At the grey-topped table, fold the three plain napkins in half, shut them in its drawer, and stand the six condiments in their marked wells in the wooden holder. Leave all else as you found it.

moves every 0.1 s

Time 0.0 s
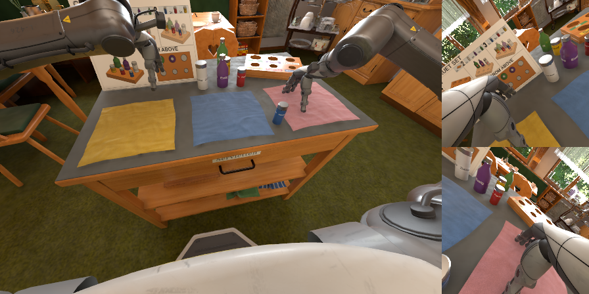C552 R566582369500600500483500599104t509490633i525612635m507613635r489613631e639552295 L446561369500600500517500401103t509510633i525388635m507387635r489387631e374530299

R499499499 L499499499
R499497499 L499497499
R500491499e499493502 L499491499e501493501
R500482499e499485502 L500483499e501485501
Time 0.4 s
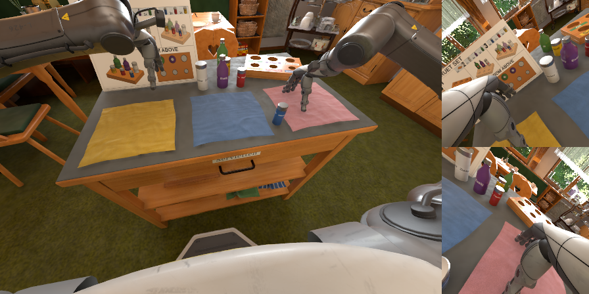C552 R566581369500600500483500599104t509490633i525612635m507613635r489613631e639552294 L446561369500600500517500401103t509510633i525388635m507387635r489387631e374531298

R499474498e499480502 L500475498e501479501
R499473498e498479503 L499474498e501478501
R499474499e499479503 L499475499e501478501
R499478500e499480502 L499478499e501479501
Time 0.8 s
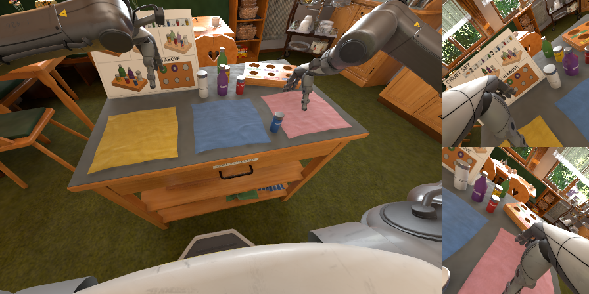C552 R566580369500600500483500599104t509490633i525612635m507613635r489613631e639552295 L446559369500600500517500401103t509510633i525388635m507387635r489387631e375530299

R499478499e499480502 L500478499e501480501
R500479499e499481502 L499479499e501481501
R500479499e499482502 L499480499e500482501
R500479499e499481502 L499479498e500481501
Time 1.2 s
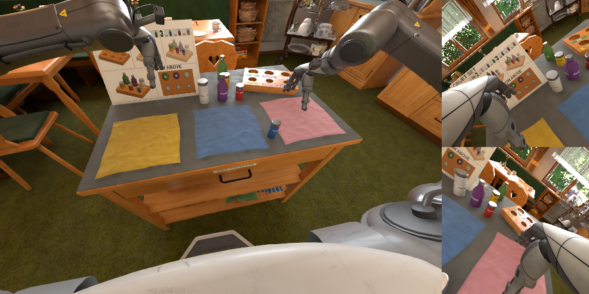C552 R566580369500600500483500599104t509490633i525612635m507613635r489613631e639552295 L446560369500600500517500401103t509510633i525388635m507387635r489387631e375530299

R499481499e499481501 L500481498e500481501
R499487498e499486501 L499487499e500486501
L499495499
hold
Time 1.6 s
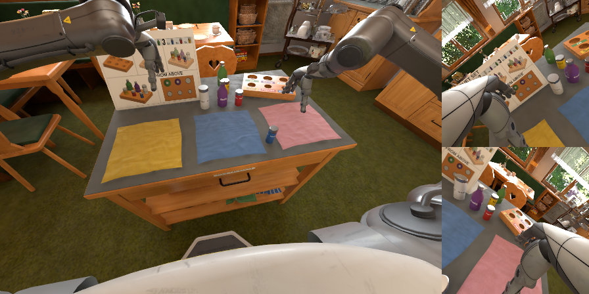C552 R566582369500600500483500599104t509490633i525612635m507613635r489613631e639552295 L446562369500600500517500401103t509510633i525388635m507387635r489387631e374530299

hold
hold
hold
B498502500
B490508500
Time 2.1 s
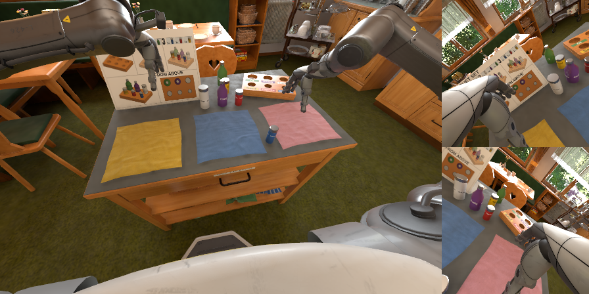C552 R566582369500600500483500599104t509490633i525612635m507613635r489613631e639552294 L446561369500600500517500401103t509510633i525388635m507387635r489387631e374530298

B479518500
B468528500
B460536499
B455540499
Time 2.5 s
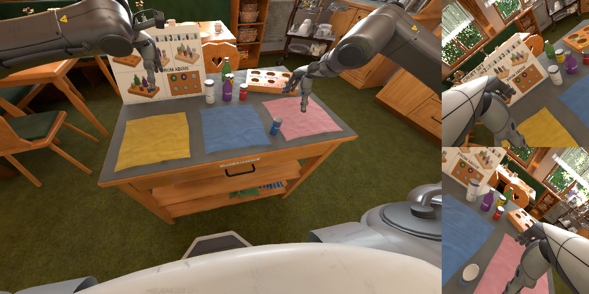C552 R565582368500600500483500599104t509490633i525612635m507613635r489613631e638551294 L445561369500600500517500401103t509510633i525388635m507387635r489387631e373530297

B454541499
B456539500
B461534500
B469527500
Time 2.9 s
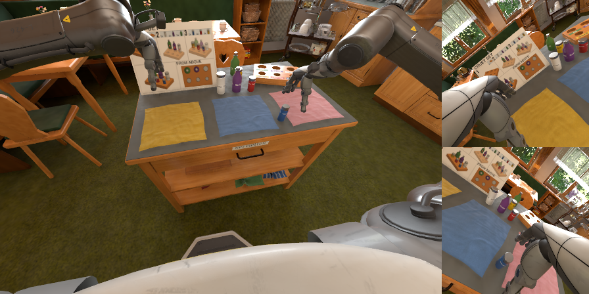C552 R566582369500600500483500599104t509490633i525612635m507613635r489613631e639552295 L446561370500600500517500401103t509510633i525388635m507387635r489387631e375530299

B480517500
hold
hold
hold
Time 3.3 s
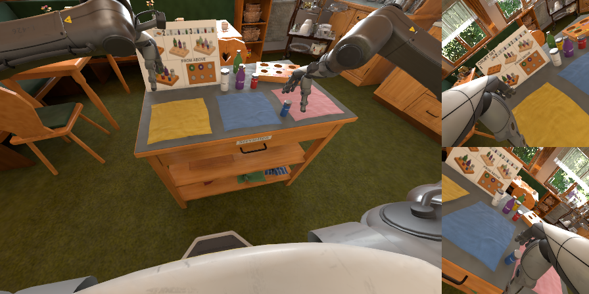C552 R566582370500600500483500599104t509490633i525612635m507613635r489613631e639552295 L446561370500600500517500401103t509510633i525388635m507387635r489387631e375531299

hold
hold
hold
hold
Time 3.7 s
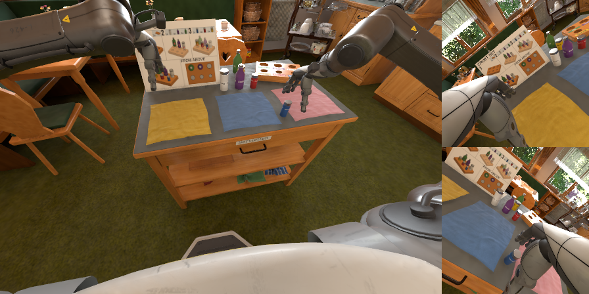C552 R566582369500600500483500599104t509490633i525612635m507613635r489613631e639552295 L446561369500600500517500401103t509510633i525388635m507387635r489387631e374530299

hold
hold
hold
R496498499 L498500498
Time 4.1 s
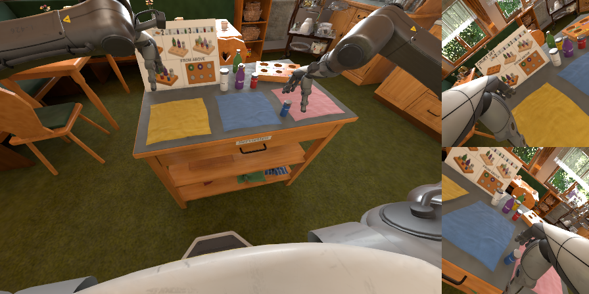C552 R566582369500600500483500599104t509490633i525612635m507613635r489613631e639552294 L446561369500600500517500401103t509510633i525388635m507387635r489387631e374530298

R483499501t501503501i500496501m500496500r500496500 L492505500t501496501i500504501m500504500r500504500
R468500503500499500500t501507501i500493501m500493500r500493500 L486510501t501493501i500507501m500507500r500507500
R459499505t502510501i500491500m500490500r500490500 L482513502t501491500i500509500m500510500r500510500
R458499505t502510500i500491499m500490500r500490500 L481514502t502490500i500510500m500510500r500510500
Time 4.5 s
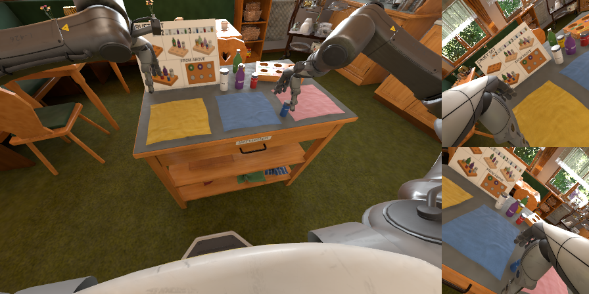C552 R555582370500600500482500598091t510497634i525604636m506605635r489606631e633555304 L441565370500600500517500401091t510503634i525396636m506395635r489394631e371533296

R459499504501499500500t501509499i500490499m500489500r500490500 L483513501t502490500i500510500m500511500r500510500
R460499503501498500500t501509500i500490500m500489500r500490500 L484512501t502490500i500510500m500511500r500510500
R460500504500498500500t501504500i500495500m500495500r500495500 L486513501501501500500t500498500i500499500m500501500r500505500
R459500505500498500500t501504500i500495500m500495500r500495500 L486514501t501487500i500505500m500503500r500505500
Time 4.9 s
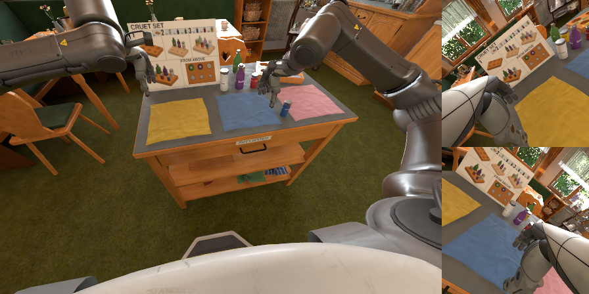C552 R539582373500600500480500598069t512508634i525593635m506593635r489594631e621558317 L435571371500600500516500401069t512492634i525406636m506406635r489406631e368536293

R459501505t501503500e465509529 L488514501t500499500i500502500m500503500r500502500
R460500505501498500500t501504500r500497500e466509526 L489513501t500498500m500505500r500503500
R461501505t500505500i500496500m500498500 L491512501i500502500
R461501505500498500500t500501500i500500501m500499500 L493512501t501489499i500504500
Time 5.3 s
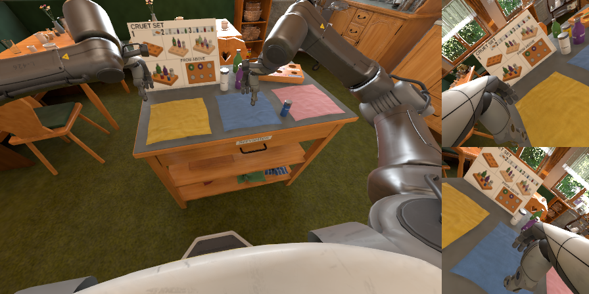C552 R522583375500600500478500598061t512512634i525589635m506590635r489590631e607560328 L431576372500600500516500401063t512488634i525408636m506410635r489409631e365540290

R461502505i500501500 L495514500t500500499i500499500
R461502506501498500500 L497514501500501500500t500501500i500500499m500501500
R460503506501498501500 L498514501t499505500
R458505506501498501500e463508515 L499513501i500501500
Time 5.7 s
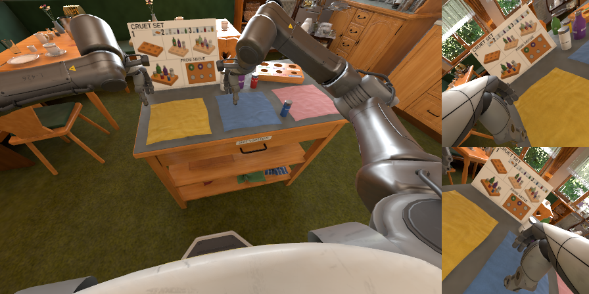C552 R506584378500600500476500597061t512512634i525590635m506589635r489590631e593561336 L429582373500600500515500401060t512487634i525410635m506411635r489410631e364543289

R456508507500498500500e461509514 L500513500
R456510508501498500500e460508512 L501514500
R458512507501497500500 L500514501
R461513506 L500513501
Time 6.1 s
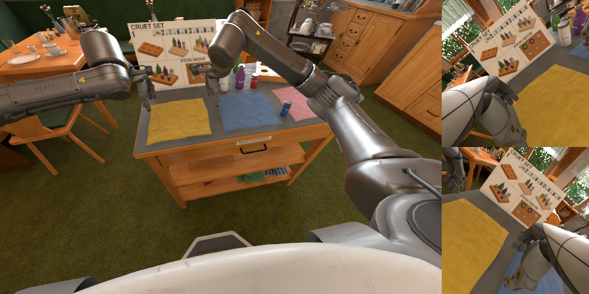C552 R488589381501600500473500596061t512512634i525590635m506589635r489590631e577564341 L429589373500600500515500401061t512487634i525410636m506411635r489410631e365547290

R467514505500498501500 L500513500
R474514504501498501500 L501514500500501500500
R481513503 L501514500
R487512502 L501513500
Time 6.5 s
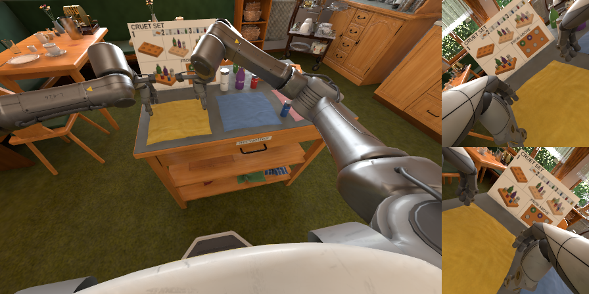C552 R476595383501600500470500595061t512512634i525590635m506589635r489590631e567566342 L429595374500600500514500401061t512487634i525410636m506411635r489410631e365551290

R490513501500499501500 L501513500e501505501
R492514501 L501513500e501505501
R494513500 L501514500
R496512500 L501513499
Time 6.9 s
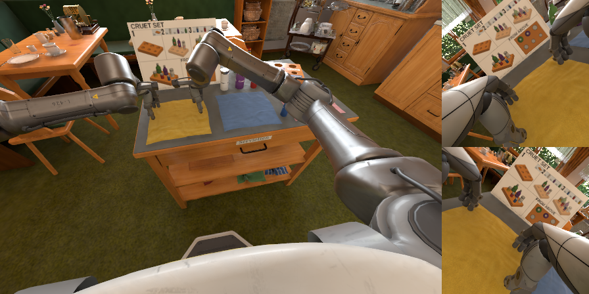C552 R472600384500600500469500595061t512512634i525590635m506589635r489590631e564568342 L429600374500600500514500401061t512487634i525410636m506411635r489410631e364552289

R499508500 L501508499
hold
hold
hold
hold
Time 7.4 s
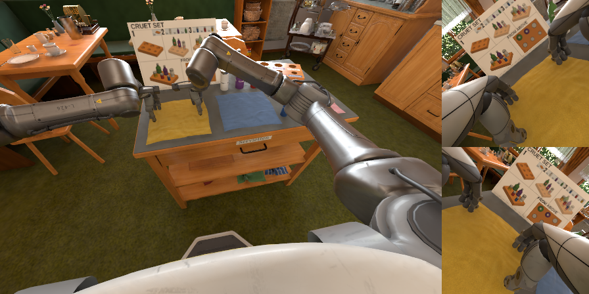C552 R472602384500600500469500595061t512512634i525590635m506589635r489590631e564569342 L429603374500600500514500401061t512487634i525410636m506411635r489410631e365554289

hold
R502498498 L501498499
hold
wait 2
R501504500 L501504499
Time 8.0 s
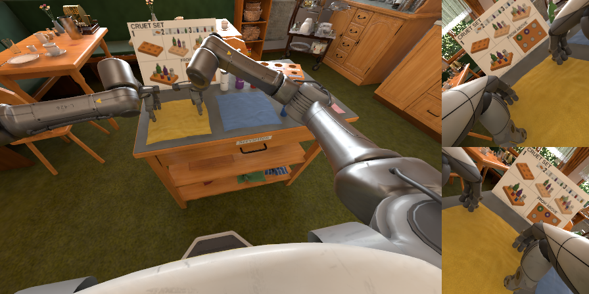C552 R472602384500600500469500595061t512512634i525590635m506589635r489590631e564569342 L429602374500600500514500401061t512488634i525410636m506411635r489410631e365554289

R501509500 L501508500
R501511500 L501511500
R501509500e500510497 L501509500
R501507500 L501508499
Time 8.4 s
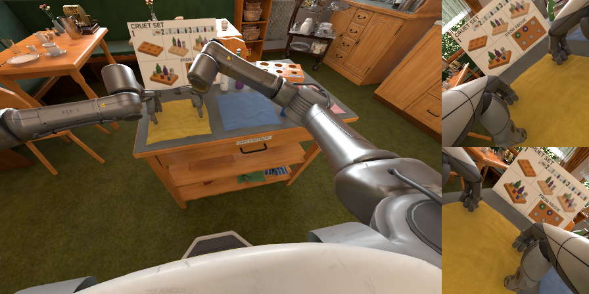C552 R472606384500600500469500595061t512512634i525590635m506589635r489590631e565572341 L429607374500600500514500401061t512488634i525410636m506411635r489410631e365556290

R501506499 L501506499
R501506499 L501505499
R500504499 L501503500
R500503499 L501503499
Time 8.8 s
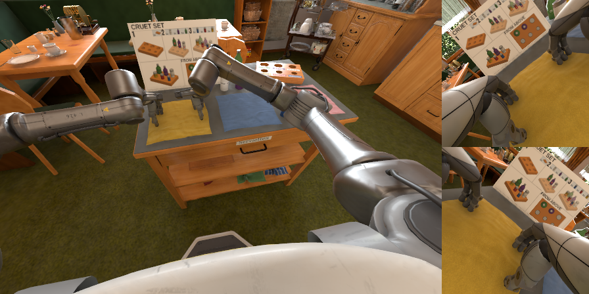C552 R472609384500600500469500595061t512512634i525590635m506589635r489590631e565574341 L429609374500600500514500401061t512488634i525410636m506411635r489410631e365558290

R501502499 L501502499
R501501499 L501501499
R501501499 L501501499m500499500
hold
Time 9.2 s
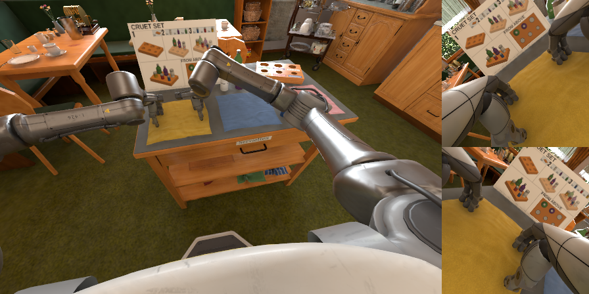C552 R472610384500600500469500595061t512512634i525590635m506589635r489590631e565574341 L429610375500600500514500401060t512488634i525410636m506411635r489410631e365559290

hold
R501501499501500500500t501503500i500496500m500497500r500497500 L500501499501500500500t501496500i500503500m500504500r500503500
R501502499502500500500t501505500i500495500m500495500r500495500 L501501499502500500500t501495500i500505500m500505500r500505500
Ri500495500r500495500 L501501499r500505500
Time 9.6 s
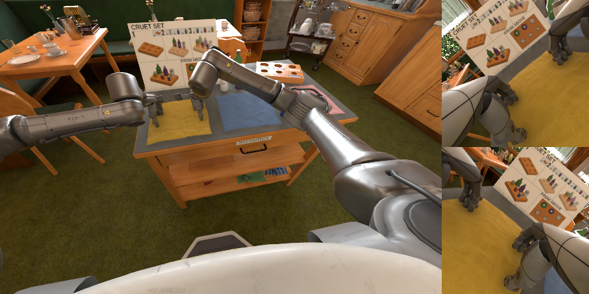C552 R472610384500600502469498595058t512513634i525587635m506587635r489588631e565575341 L429610375500600502514502401057t513487634i525413636m506414635r489412631e365559289

Ri500495500m500495500r500495500 Lt501495500i500505500m500505500r500505500
Rt501505500i500495500m500495500r500495500 Li500505500m500505500r500505500
Ri500495500m500495500r500495500 Li500505500m500505500r500505500
Ri500495500m500495500r500495500 Lt501495500i500506500m500505500r500505500
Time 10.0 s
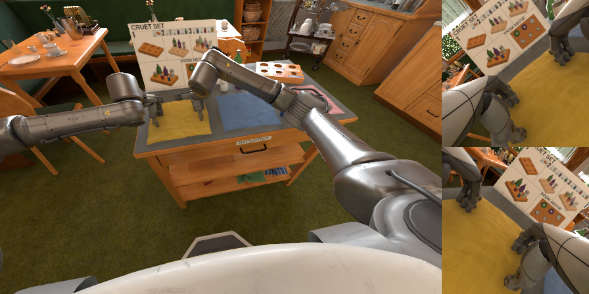C552 R472610385500600501469499595051t512513634i525580635m506580635r489581631e565575341 L429610375500600502514502401050t513486634i525419636m506420635r489419631e365559290

R501502500501500501500t501506500i500495500m500495500r500495500 Li500506500m500505500r500505500
Ri500496500m500495500r500495500 Lt501494500i500506500m500505500r500505500
Ri500496500m500495500r500495500 Li500506500m500505500r500505500
Rt501507500i500496500m500495500r500495500 Lt501494500i500507499m500505500r500505500
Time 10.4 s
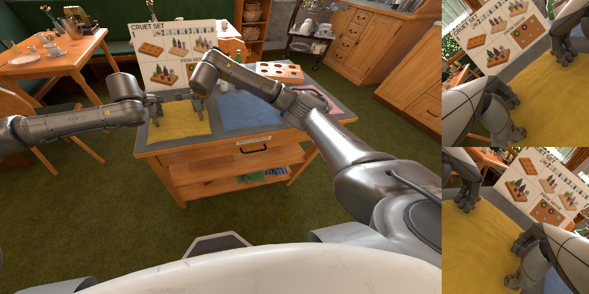C552 R472610384500600502469498595045t512514634i525575635m506574635r489575631e565575341 L429610375500600502514502401043t513485634i525425636m506426635r489425631e365559290

Ri500496500m500495500r500495500 Lt501493500i500507499m500505500r500505500
Ri500496500m500495500r500495500 Li500507500m500505500r500505500
Rt501508500i500496500m500495500r500495500 Lt501493500i500504500m500505500r500505500
Rt501508500i500495500m500495500r500495500 Lt500497500i500505500m500505500r500505500
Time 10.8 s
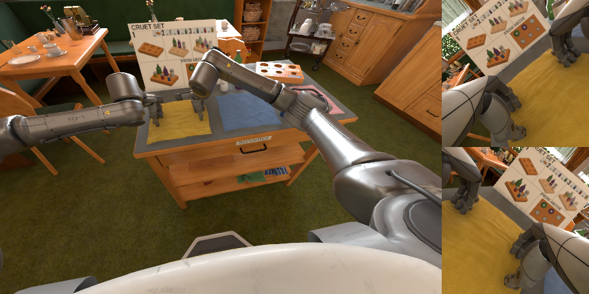C552 R472610384500600502469498595038t513514634i525570635m506568635r489568631e565575341 L429610375500600502514502401034t513483634i525433636m506433635r489432631e365559290

Rt501504500i500495500m500495500r500495500 Li500506500m500505500r500505500
R500502501i500495500m500495500r500495500 Lm500505500r500505500
Ri500495500m500495500r500495500 Li500506500m500505500r500505500
Ri500495500m500495500r500495500 Li500506500m500505500r500505500
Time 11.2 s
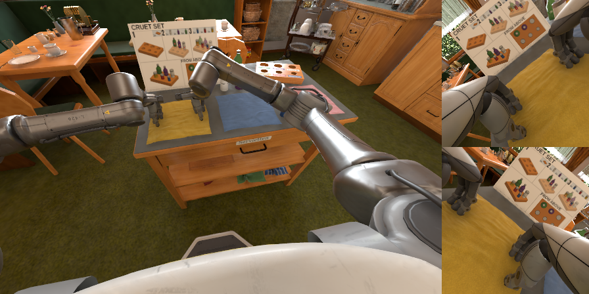C552 R472610385500600501469498595033t512513634i525563635m506561635r489562632e565575341 L429610375500600502514502401029t513484634i525439636m506439635r489438631e365559290

Ri500495500m500495500r500495500 Li500507500m500505500r500505500
Ri500494500m500495500r500494500 Li500508499m500505500r500505500
Ri500493500m500495500r500494500 Li500502499m500505500r500505500
Ri500498499m500495500r500494500 Li499500499m500505500r500506500
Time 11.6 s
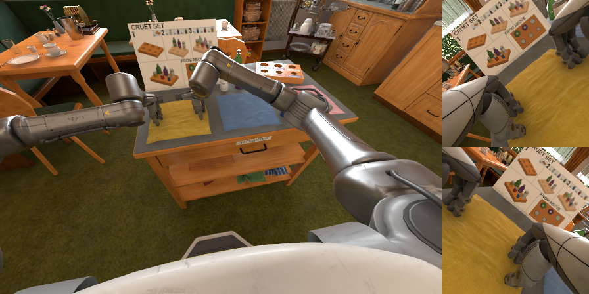C552 R472610385499600502469497595024t513517634i525559637m506555635r489555632e565575341 L429610375500600502514502401019t513481634i525446636m506445636r489444632e365559289

Rt501512499i499493497m500498499 Lt501488499i499505498m500502499
Rt503525496i497486495m500495498 Lt503475496i498510496m500505497
Rt504536491i496483493m499493496 Lt504464490i496515493m499508495
Rt504534490i497484494m499492496 Lt503468489i497511494m499509496
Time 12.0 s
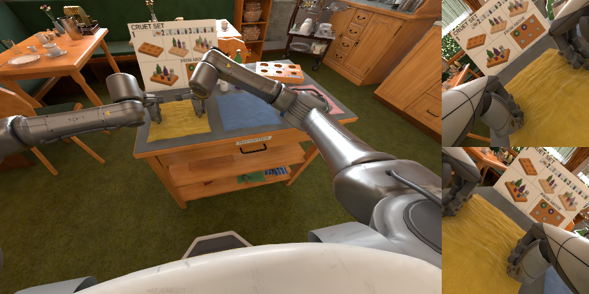C552 R472611385500600502469498595000t517537632i522547633m506549633r489551632e565575341 L429611375500600502514502401000t516465632i523456632m506451633r489449632e365560289

Rt499494503i503506503m501503502 Lt502475491i497509495m500507498
Ri505503501m501504503 Lt502477491
Rt500507499i501497499m501500501 Lt502476491
Rt502519493i498489495m499495497 Lt502476491
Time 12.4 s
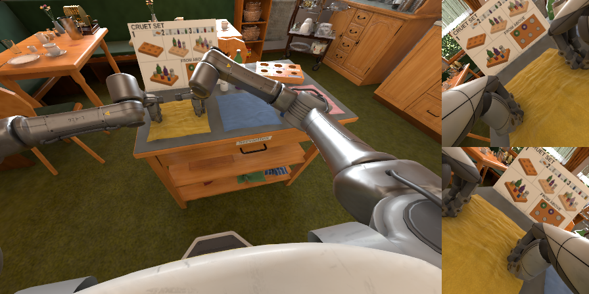C552 R472610385499600502469498595000t517537633i524550634m506549634r489551632e565575341 L429611374500600502514502401000t517461632i524453633m507455633r489449632e365560289

Rt503528489i496485493m499492496 Lt502476491
R501497499t503526489 L500497500t502476490
R501493500t502524490 L500493500t502476490
R501490500499500500500t502524489i496485492 L501490500t502476490
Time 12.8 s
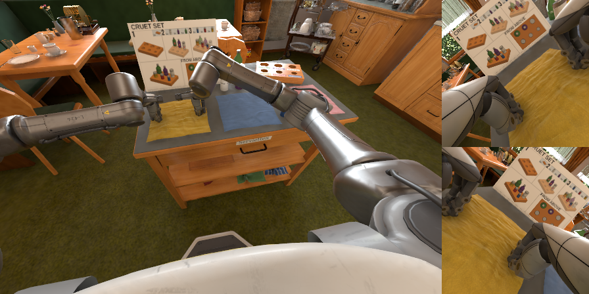C552 R472610384499600502469498595000t517542632i524550634m506547634r489551632e565574341 L429610375500600502514502401000t517460632i524452633m507454633r489449632e365559289

R501489499t502525489i496484492 L501489499t502477490
R501491499t502524489 L501491499499500500500t502477490
R501495499t502524490i496486493m500499497r500504500 Lt502477490i496512494m499501498r500498500
Rt502523490i496487493 L500498499t502477490i497510494m499500498r500496500
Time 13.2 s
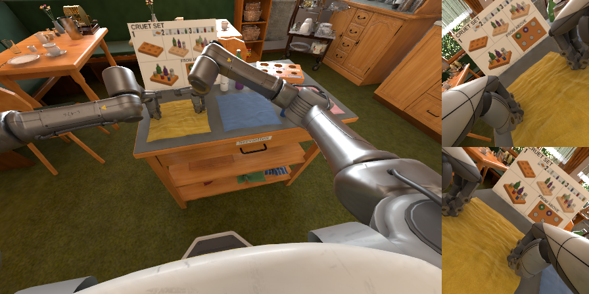C552 R472606384500600501469499595000t518544632i525551635m506548634r489552632e565572341 L429607375500600501514501401000t517460632i524452634m507453633r489448632e365557289

Rt502523489 L500499499t502477490
Rt502520491i495489494m500498498r500503500 L501499499t502479491i498510494m500500498r500497500
R501500500t500501500i499503500m500509502r499516503 L502500500t500499501i502496501m501487504r499484504
R501501501t494468505i502535505m501537506r499540504 L501501501t495531505i504460506m502456507r499460504
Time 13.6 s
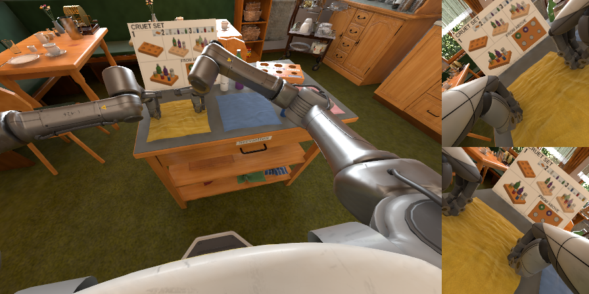C552 R472606385500600501469499595000t518546632i524555635m506552634r489560633e565572341 L429607375500600501514501401000t517458632i523448634m507449633r489441633e365557289

R501502501499500500500t491446502i503554501m501557503r500551500 L501501501t491552501i505445502m501441503r500449499
Rt492452500i500544499m500545500 L501501501499500500500t493546498i501455498m498459499
R500501500t496472496i497527495 Lt496525495i499476495
R500501500i498511497m500510498r500507498 L501500500t499508498i499487496m499491498r500493498
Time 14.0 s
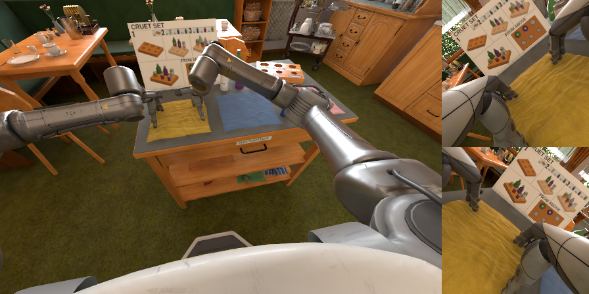C552 R472607385500600500469500595098t509493634i526607636m507607637r489610633e565572341 L429607375500600500514500401097t509508633i525397637m506394637r489391632e365558290

R501501500 Lr500496499
Rt500499500m500503499r500502499
Lt500499500
Li500496499
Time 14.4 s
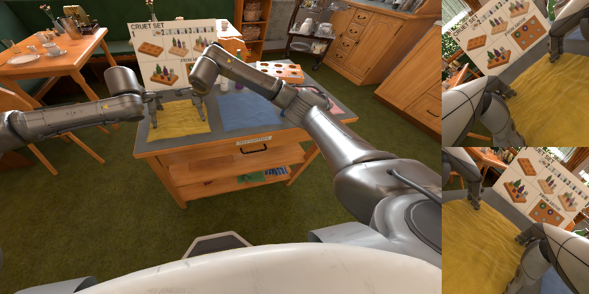C552 R472608385500600500469500595104t509489633i525613635m507612636r489613632e565573341 L429608375500600500514500401103t509510633i525392636m507387635r489387631e365558290

Rt500501500
hold
hold
Li500499500
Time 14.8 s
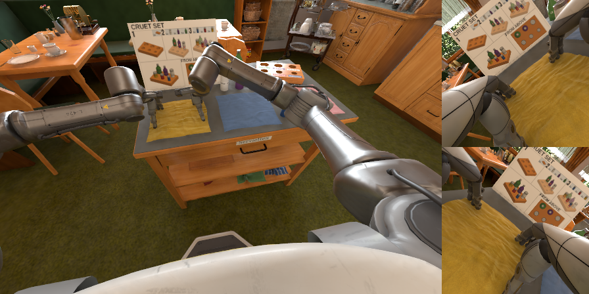C552 R472608385500600500469500595104t509490633i525613635m507612636r489613631e565573341 L429608375500600500514500401103t509510633i525388635m507387635r489387631e365558290

hold
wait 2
R501501499 L501502499
R501503499 L501504499
R501504499 L500504500
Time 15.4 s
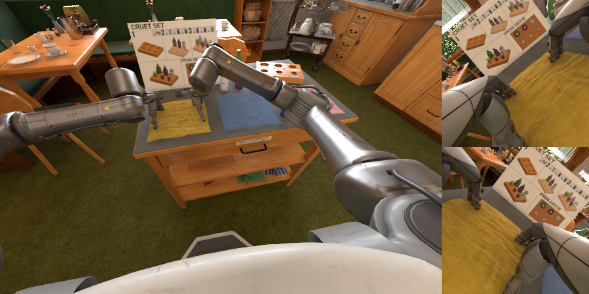C552 R472609385500600500469500595104t509490633i525613635m507612636r489613631e565573341 L429609375500600500514500401103t509510633i525389635m507387635r489387631e366558290

R500504499 L500504500
R500504499 L501504499
R501504499 L501504498
L501502499
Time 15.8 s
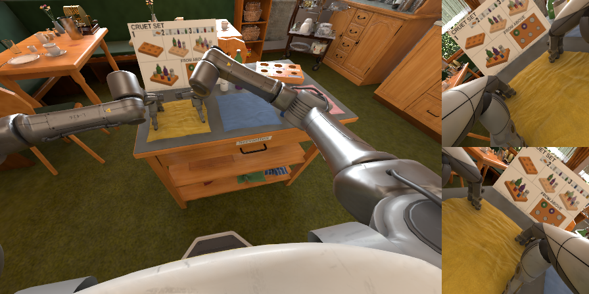C552 R472610385499600501469499595104t509490633i525613635m507613635r489613631e565574341 L429610375500600500514500401103t509510633i525389635m507386635r489387631e366560290

R501502500
Lm500501500
Lm500501500
Rt500501501i499498501m500498500r500499500 Lt501495501i499500500m500503500r500502500
Rt501505501i499494501m500495500r500495500 Lt501492501i500504500m500506500r500506500
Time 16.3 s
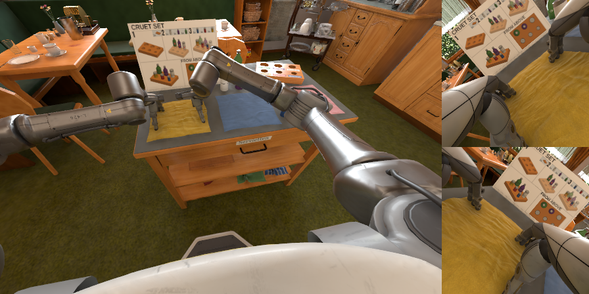C552 R472610386499600501469499595104t509491633i525612635m507612635r489613631e565574341 L429611376500600501514501401103t509509633i525389635m506387635r489387631e366560290

Rt501508500i500491500m500491500r500492500 Lt502489501i500507500m500509501r500509500
Rt502510501i500491500m500488501r500490500 Lt502489501i500509500m500512501r500510500
Rt502511501i500490500m500486501r500490500 Lt502489500m500513500r500510500
Rt502511500i500490500m500499501r500490500 Lt502489500i500507499m500513500r500510500
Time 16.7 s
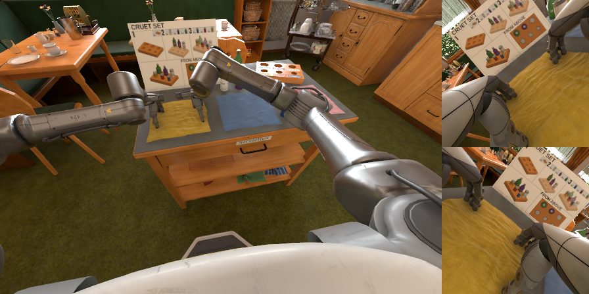C552 R472610386499600501469499595088t510499634i525600636m507607635r489601631e565574341 L429610376500600501514501401083t511496634i524399636m506395635r489400631e366560290

R501501498498500499500t502511500i500490500r500489500 Lt501496500i500508500m500512501r500505500
R501501499t502511500i500496500r500495500 L500500499499500500500t501495500i500510500m500511501r500505500
Rt501504500i500496500r500496500 Lt501496500i500505500m500505500r500505500
Ri500499500m500499500r500502500 L500501499498500500500i500504500m500499500
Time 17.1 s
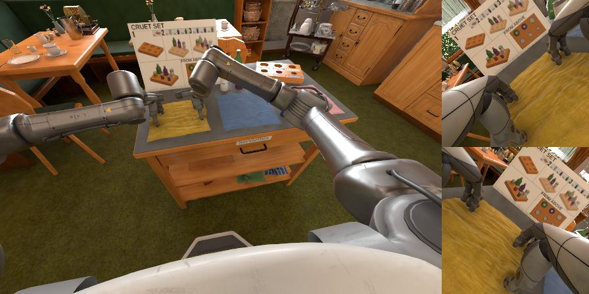C552 R472610386500600500469500595072t512511634i525592635m507607635r489592631e565574341 L429610376500600500514500401067t512490634i524409636m506404636r489408631e366560290

Rt500511500i500492500m500495501r500501500 Lt500489500i500505500m500504500r500504500
Rt501524497i499486499m500491500 Lt501478497i500513499m500508499
R501501499498500500500t502531494i499480498m500488500r500499500 Lt502472495i499517498m500511499r500503500
Rt501525494i499482497m499485499r500496500 Lt501482496i499514498m500512499r500505500
